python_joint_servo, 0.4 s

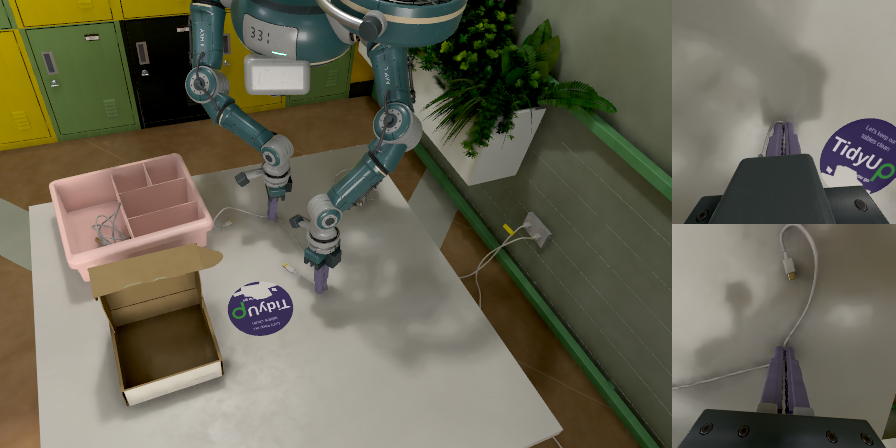R joints 36 -7 -91 66 -140 81 132, 194 43 764, -6 -8 -99, -79 -61 10, 3. L joints 62 35 -113 68 -109 47 -58, 350 251 765, 7 8 -99, 96 -26 4, 3. Torso joints 633. Camera 1058 471 1762, -66 -19 -72, -38 92 10
right.servo_j([0.630, -0.129, -1.584, 1.154, -2.443, 1.422, 2.307])
right.gripper.move(0.003)
left.servo_j([1.086, 0.619, -1.964, 1.191, -1.900, 0.821, -1.006])
left.gripper.move(0.003)
torso.move(0.633)

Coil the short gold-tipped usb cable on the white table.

right.servo_j([0.680, -0.130, -1.658, 1.157, -2.372, 1.393, 1.962])
right.gripper.move(0.000)
left.servo_j([1.134, 0.598, -2.063, 1.263, -1.920, 0.800, -1.676])
left.gripper.move(0.000)
